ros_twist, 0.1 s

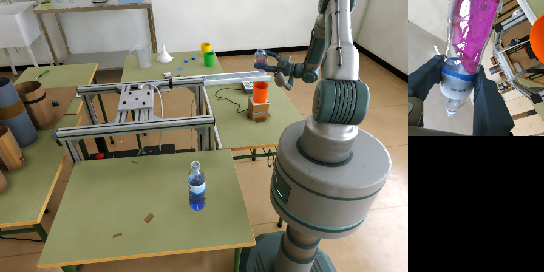R 86 -600 295, 89 -46 1, 34 62 -71, 56. Camera 494 631 863, -9 -78 -62, -99 13 -2

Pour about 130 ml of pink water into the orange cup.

twist: {linear: {x: -0.143, y: -0.147, z: -0.170}, angular: {x: -0.78, y: 0.45, z: -0.18}}
gripper: {position: 0.048}
